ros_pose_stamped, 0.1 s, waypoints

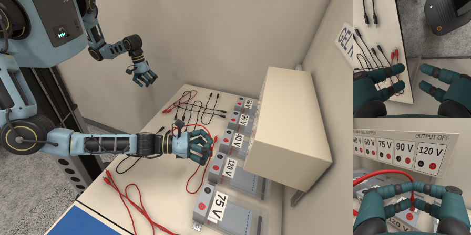R 638 -262 164, 100 3 -1, 3 -99 16, 0, tips 19 -4 108, 19 5 108, -19 9 108, -19 -9 108. L 332 163 132, 22 -10 -97, -84 48 -24, 24, tips 19 20 109, 19 -20 109, -19 -20 109, -19 21 109. Base. Camera 551 -643 580, -7 78 -63, 100 7 -2
right_pose: {position: {x: 0.6384, y: -0.2623, z: 0.1640}, orientation: {x: 0.706, y: 0.069, z: 0.703, w: 0.048}}
right_gripper: {position: 0.0000}
right_thumb: {thumb_x: 0.0186, thumb_y: -0.0044, thumb_z: 0.1078}
right_index: {index_x: 0.0186, index_y: 0.0054, index_z: 0.1081}
right_middle: {middle_x: -0.0186, middle_y: 0.0094, middle_z: 0.1077}
right_ring: {ring_x: -0.0186, ring_y: -0.0091, ring_z: 0.1077}
left_pose: {position: {x: 0.3320, y: 0.1632, z: 0.1316}, orientation: {x: -0.500, y: 0.858, z: -0.099, w: 0.069}}
left_gripper: {position: 0.0238}
left_thumb: {thumb_x: 0.0186, thumb_y: 0.0203, thumb_z: 0.1090}
left_index: {index_x: 0.0186, index_y: -0.0198, index_z: 0.1092}
left_middle: {middle_x: -0.0186, middle_y: -0.0205, middle_z: 0.1092}
left_ring: {ring_x: -0.0186, ring_y: 0.0205, ring_z: 0.1092}
base: {forward: 0.0000, left: 0.0000, turn_left: 0.000}

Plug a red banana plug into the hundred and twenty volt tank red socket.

right_pose: {position: {x: 0.6608, y: -0.2725, z: 0.1468}, orientation: {x: 0.707, y: 0.011, z: 0.707, w: 0.008}}
right_thumb: {thumb_x: 0.0186, thumb_y: 0.0086, thumb_z: 0.0948}
right_index: {index_x: 0.0186, index_y: -0.0146, index_z: 0.0871}
right_middle: {middle_x: -0.0186, middle_y: -0.0106, middle_z: 0.0877}
right_ring: {ring_x: -0.0186, ring_y: 0.0099, ring_z: 0.0887}
left_pose: {position: {x: 0.3319, y: 0.1638, z: 0.1314}, orientation: {x: -0.494, y: 0.861, z: -0.095, w: 0.071}}
left_thumb: {thumb_x: 0.0186, thumb_y: 0.0204, thumb_z: 0.1090}
left_index: {index_x: 0.0186, index_y: -0.0198, index_z: 0.1093}
left_middle: {middle_x: -0.0186, middle_y: -0.0205, middle_z: 0.1093}
left_ring: {ring_x: -0.0186, ring_y: 0.0205, ring_z: 0.1093}
